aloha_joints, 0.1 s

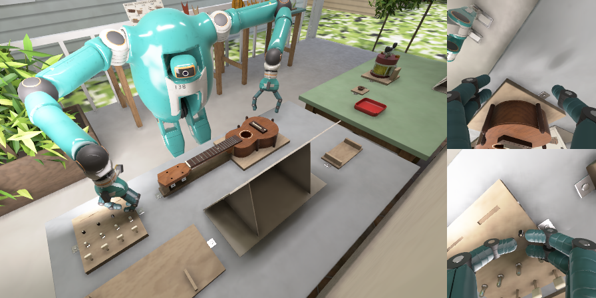R joints 63 74 -66 81 88 -74 -39, 489 -431 26, 0 0 -100, 50 86 0, 11, tips 0 -15 129, 12 13 131, -12 13 131. L joints 58 98 -72 134 -102 47 94, 332 306 59, 18 -21 -96, 76 64 0, 89, tips 0 54 145, 12 -53 147, -12 -53 147. Torso joints 478. Base. Camera 1004 -347 646, -63 37 -68, 54 84 -3
[1.004, 1.714, -1.261, 2.334, -1.783, 0.827, 1.645, 0.71, 0.000, 0.054, 0.145, 0.012, -0.053, 0.147, -0.012, -0.053, 0.147, 1.105, 1.289, -1.154, 1.415, 1.540, -1.285, -0.675, 0.08, 0.000, -0.015, 0.129, 0.012, 0.013, 0.131, -0.012, 0.013, 0.131, 0.478, 0.000, 0.000, 0.000]

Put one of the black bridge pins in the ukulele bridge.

[1.004, 1.714, -1.261, 2.334, -1.782, 0.827, 1.645, 0.71, 0.000, 0.054, 0.145, 0.012, -0.053, 0.147, -0.012, -0.053, 0.147, 1.105, 1.288, -1.155, 1.415, 1.540, -1.285, -0.674, 0.10, 0.000, -0.016, 0.130, 0.012, 0.015, 0.131, -0.012, 0.014, 0.131, 0.478, 0.000, 0.000, 0.000]
